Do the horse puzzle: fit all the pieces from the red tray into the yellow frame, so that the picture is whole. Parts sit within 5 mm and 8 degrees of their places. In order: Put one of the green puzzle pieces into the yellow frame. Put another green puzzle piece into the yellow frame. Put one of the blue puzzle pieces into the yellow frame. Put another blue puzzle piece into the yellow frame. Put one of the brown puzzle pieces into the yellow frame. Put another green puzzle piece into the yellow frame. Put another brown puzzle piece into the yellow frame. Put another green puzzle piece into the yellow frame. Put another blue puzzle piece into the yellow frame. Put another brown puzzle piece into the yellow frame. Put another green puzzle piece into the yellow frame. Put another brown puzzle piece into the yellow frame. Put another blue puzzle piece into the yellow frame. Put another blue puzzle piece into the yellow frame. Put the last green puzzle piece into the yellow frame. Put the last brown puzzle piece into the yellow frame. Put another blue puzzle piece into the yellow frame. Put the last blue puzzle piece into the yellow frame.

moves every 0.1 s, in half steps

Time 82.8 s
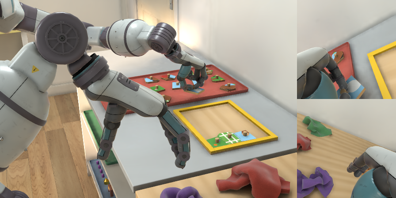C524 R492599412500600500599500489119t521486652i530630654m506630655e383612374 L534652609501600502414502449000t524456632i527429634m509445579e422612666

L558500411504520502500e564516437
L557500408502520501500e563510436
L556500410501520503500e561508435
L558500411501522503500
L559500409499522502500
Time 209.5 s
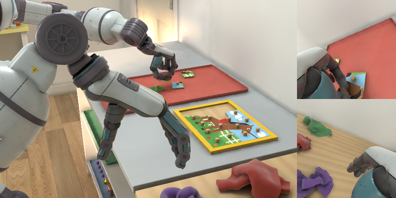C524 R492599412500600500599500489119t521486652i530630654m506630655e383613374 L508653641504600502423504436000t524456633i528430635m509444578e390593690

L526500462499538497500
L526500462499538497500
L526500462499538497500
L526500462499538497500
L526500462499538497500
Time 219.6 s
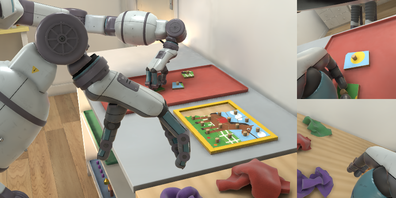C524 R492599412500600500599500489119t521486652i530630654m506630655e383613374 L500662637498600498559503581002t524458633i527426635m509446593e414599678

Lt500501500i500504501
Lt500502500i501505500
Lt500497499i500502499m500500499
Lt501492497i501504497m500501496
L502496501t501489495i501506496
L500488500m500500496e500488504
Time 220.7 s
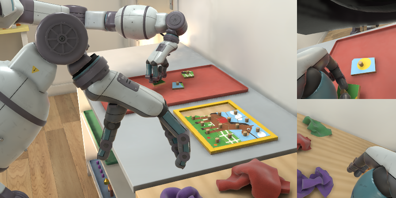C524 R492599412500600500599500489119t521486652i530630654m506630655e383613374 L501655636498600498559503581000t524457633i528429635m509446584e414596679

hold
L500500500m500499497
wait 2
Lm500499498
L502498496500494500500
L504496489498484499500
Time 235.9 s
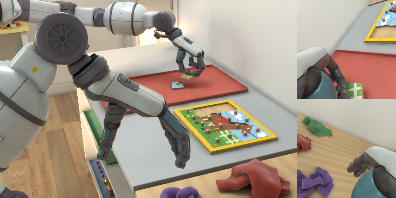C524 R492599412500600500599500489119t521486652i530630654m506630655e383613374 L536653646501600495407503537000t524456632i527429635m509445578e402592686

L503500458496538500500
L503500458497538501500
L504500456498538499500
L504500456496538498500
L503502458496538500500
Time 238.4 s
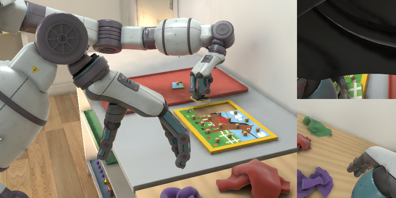C524 R492599412500600500599500489119t521486652i530630654m506630655e383613374 L539653588495599485558515580000t524456632i527429635m509445578e454605636

L504506456497538496500e536478451
L504510459497536496500e535470458
L502518471499526497500
L499524481499516497500
L499518493500508500500
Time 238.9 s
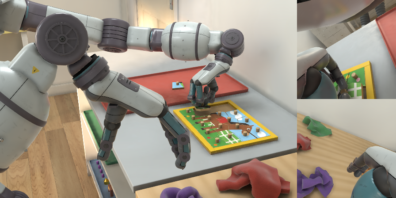C524 R492599412500600500599500489119t521486652i530630654m506630655e383613374 L540657579494599485578515561000t524456632i527429635m509445578e461601626

hold
L500500500
hold
L500500500
hold
L500502500
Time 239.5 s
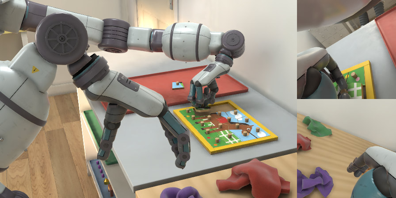C524 R492599412500600500599500489119t521486652i530630654m506630655e383613374 L540657579493599485579515560000t524456632i527429635m509445578e462601624

L500504500
L500508500
L500510500
L500510500
L500510500
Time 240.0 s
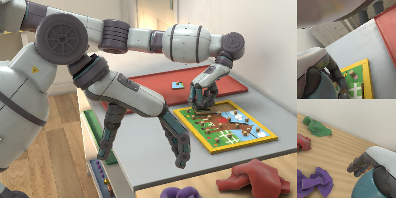C524 R492599412500600500599500489119t521486652i530630654m506630655e383613374 L540660579493599485579515560000t524456632i527429635m509445578e462602624

L499508502
L496504503
L496500503503498499500
L497502501506498497500t503492497i502508496
L500506500511500497500
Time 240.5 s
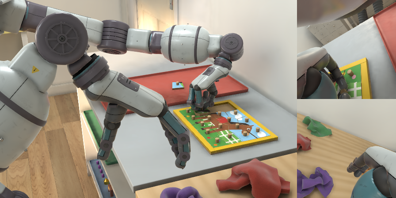C524 R492599412500600500599500489119t521486652i530630654m506630655e383613374 L539661579494599488579512561000t524456632i527429635m509445578e461603625

L498508499515500497500
L498506499514500496500
L498504499508500498500
L498504499
hold
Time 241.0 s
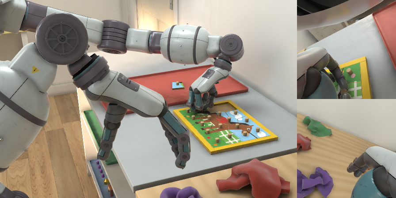C524 R492599412500600500599500489119t521486652i530630654m506630655e383613374 L539662579496600496579505561000t525456633i528430635m509445578e461602625

hold
L499502502t501494498i500506497
Lt500498499i500502499
Lt500501500i501500500
Li500499500
L499498502t500501500i500499500
L499492502i500499500
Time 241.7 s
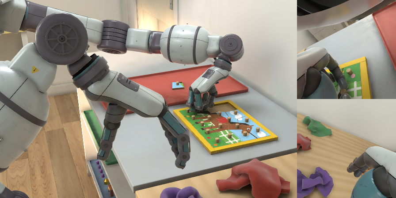C524 R492599412500600500599500489119t521486652i530630654m506630655e383613374 L539662579496600497579505561001t524458633i528428635m509445578e461602625

L500482500t501503500i500497500e501486510
L500472500t500507501i499493500m500501504e504478514
L498464512500498500500t500506500m500500507e500472525
L493464526500496500500t500502500m500499509e492476535
L486472554500494500500t500499500i499499500m500500508
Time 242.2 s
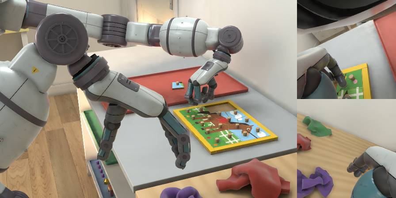C524 R492599412500600500599500489119t521486652i530630654m506630655e383613374 L538654582496600497578505562011t524464633i527421635m509445585e460597631

L480486578500492500500m500500507
L475496596500490500500m500501505
L474498600500490500500
L474500597500490500500e458492564
L474500597500490500500e460488560
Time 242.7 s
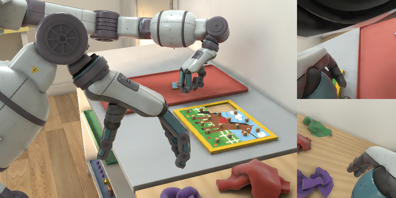C524 R492599412500600500599500489119t521486652i530630654m506630655e383613374 L532653606497600497572504569009t524463633i526421635m509446592e450596648

L475498598500490500500e460488556
L473500599502490501500e460490551
L474502597502490501500e461490547
L476500594500490500500e463488541
L478500581500492500500e469488535
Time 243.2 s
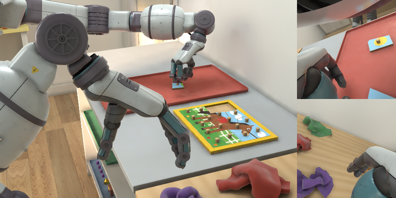C524 R492599412500600500599500489119t521486652i530630654m506630655e383613374 L525653632498600497565504575009t524463633i526421635m509446592e439593662

L481502567502494501500
L486506550503496499500
L492506535501496498500
L495504518
hold
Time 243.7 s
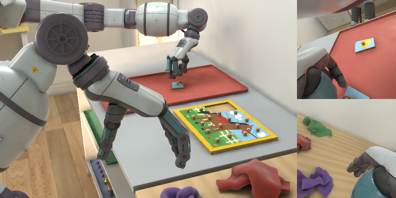C524 R492599412500600500599500489119t521486652i530630654m506630655e383613374 L522654645499600497562503578009t524463633i526421635m509446592e434592667

hold
hold
hold
hold
hold
hold
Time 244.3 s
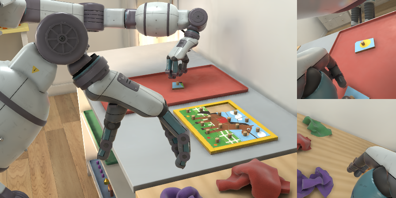C524 R492599412500600500599500489119t521486652i530630654m506630655e383613374 L522654645498600497562503578009t524463633i526421635m509446592e434592667

L501514498
L500528500
L500536500
L500532500
L500526500
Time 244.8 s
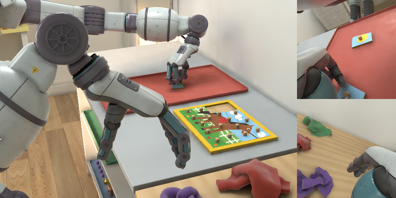C524 R492599412500600500599500489119t521486652i530630654m506630655e383613374 L522661644498600497562503578009t524463633i526421635m509446592e435594665

L499518502
hold
L500502500
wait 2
Lt499497500i500503500
Lt500496500i501504500
Li501504500
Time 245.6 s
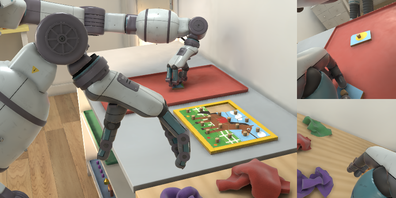C524 R492599412500600500599500489119t521486652i530630654m506630655e383613374 L522662644498600497562503578006t524461633i526423635m509446592e435595665

Lt500497500i500504500
Lt500497500i500504501
Lt500502500i500504501
Li500504501
Li500505500
Lt500499500i500501500
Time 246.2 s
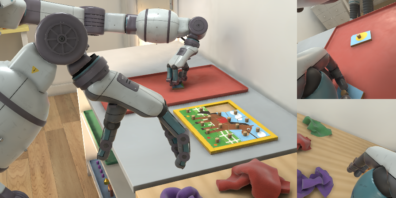C524 R492599412500600500599500489119t521486652i530630654m506630655e383613374 L522662644498600497562503578003t524461633i527430636m509446592e435595665

Lt501494498i501503498m500500499
L502496501t501490497i501505497m500501496
L500488500t501489496i502508496
L500476500t501494498i501505497m500500496
L500468500t500497499i500504498m500500496
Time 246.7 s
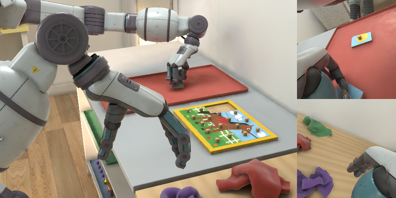C524 R492599412500600500599500489119t521486652i530630654m506630655e383613374 L522661644498600497562503578000t524457633i528431635m509446589e435594666

L503464495m500500496
L503468490m500500496
L504482493m500500496
hold
Lm500500496
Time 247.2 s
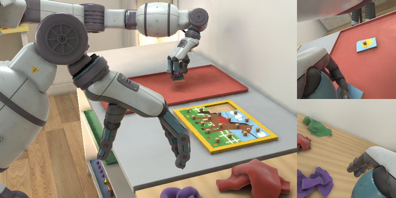C524 R492599412500600500599500489119t521486652i530630654m506630655e383613374 L523653643499600498562503578000t524458633i527431635m509446583e435593666

hold
L499500497499498502500
L502496492499488502500t501496498m500498499
L507494488500478500500e490494510
L509494484500470500500
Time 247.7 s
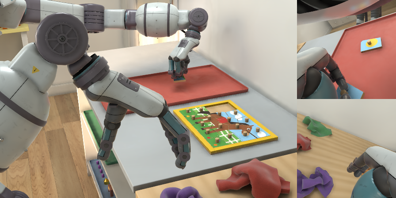C524 R492599412500600500599500489119t521486652i530630654m506630655e383613374 L523653642498600497557504582000t524458633i527431635m509445579e434592667

L510496478498464499500t501495498
L511500476498462499500t501494498i501505498
L512498479498462499500t501493498i501506498
L512500479497460501500t501492497i501507497
L513500477496460500500t501492497i502508496
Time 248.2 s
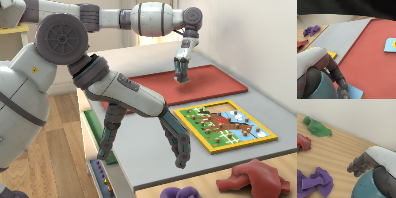C524 R492599412500600500599500489119t521486652i530630654m506630655e383613374 L526652636498600497524504597000t524458633i527431635m509444579e429593671

L511500476498462499500t501491496i502509495
L510498478498462499500e471494523
L511498476498460499500t501490496i501510495e471492523
L513498477496460498500e470496522
L513500477496462498500e471496520
